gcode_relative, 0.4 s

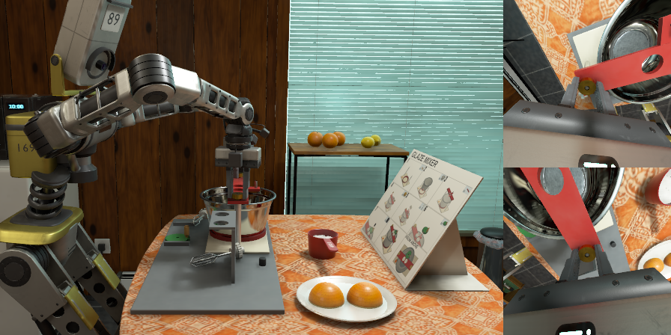R 476 -110 935, 0 0 -100, 98 -21 0, 28. L 478 163 933, 0 1 -100, -52 -86 -1, 30. Base. Camera 473 -1291 1227, 3 98 -19, 100 -3 1

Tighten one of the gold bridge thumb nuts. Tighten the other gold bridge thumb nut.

T1 G91 G1 X0.4 Y0.2 Z-0.1 A0.0 B0.0 C-0.2 S42.3
T2 G91 G1 X-0.1 Y-0.3 Z-0.2 A0.0 B0.0 C-0.2 S42.2
